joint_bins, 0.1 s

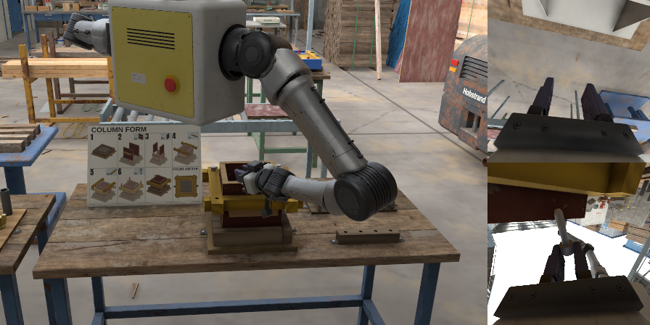R joints -13 53 -57 129 146 -7 34, 182 -74 265, 30 94 -16, -94 26 -23, 18. L joints 86 75 -115 87 90 -61 -126, 449 560 288, 1 0 -100, -67 74 0, 49. Torso joints 541. Camera -930 -882 826, 76 55 -36, 59 -81 2

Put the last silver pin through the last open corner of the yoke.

111 111 137 125 127 126 123 1 128 128 128 128 128 128 128 132 128
